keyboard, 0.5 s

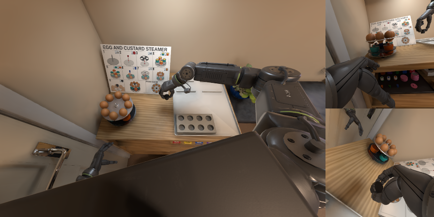R 24 519 381, 1 100 0, -100 1 1, 25, tips 13 20 104, 20 58 105, 5 58 105, -9 35 47, -18 35 43. L -264 623 84, 48 78 41, 33 27 -90, 81, tips 13 10 103, 18 -89 104, 3 -90 105, -11 -90 102, -24 -88 86. Base. Head -15 60. Camera 631, 0 87 50, 100 0 0

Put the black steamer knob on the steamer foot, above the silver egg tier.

R> a113 r34 s22 q15 x15
